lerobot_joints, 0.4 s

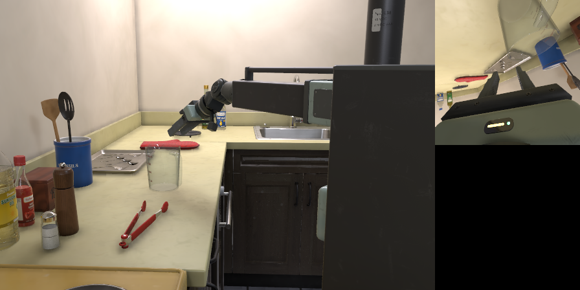R joints -79 280 24 -39 155, 170 994 188, -11 81 -57, -99 -8 7, 46. Torso joints 745. Camera -654 -128 410, 66 73 -19, 74 -67 0
{"j1.pos": -79.3, "j2.pos": 279.7, "j3.pos": 24.4, "j4.pos": -38.8, "j5.pos": 154.9, "grip.pos": 42, "t1.pos": 744.6}

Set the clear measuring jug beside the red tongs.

{"j1.pos": -79.5, "j2.pos": 280.3, "j3.pos": 25.2, "j4.pos": -39.0, "j5.pos": 155.3, "grip.pos": 42, "t1.pos": 744.6}
